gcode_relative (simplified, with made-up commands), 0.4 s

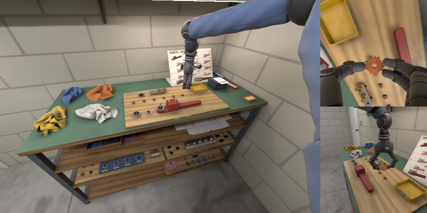R 898 -290 102, 0 0 -100, -97 25 0, 41, tips 0 -32 159, 15 31 161, -15 32 161. Camera 143 -15 511, 79 -9 -60, -12 -99 0

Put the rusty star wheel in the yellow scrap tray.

G91 G1 X52.8 Y-72.9 Z-7.2 A0.4 B0.0 C-7.7 S26.3
